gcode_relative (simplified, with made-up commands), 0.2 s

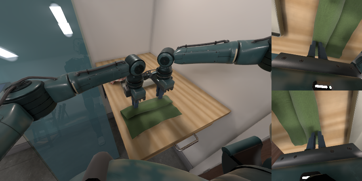R 456 -250 862, -1 -1 -100, 99 15 -1, 10. L 434 -112 859, 0 0 -100, -99 -14 0, 10. Base. Head -16 42. Camera 110 -23 1251, 72 -20 -67, -27 -96 0

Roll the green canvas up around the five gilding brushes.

T1 G91 G1 X0.0 Y0.1 Z-0.4 A0.0 B0.0 C0.0 S9.8
T2 G91 G1 X0.0 Y0.0 Z-1.5
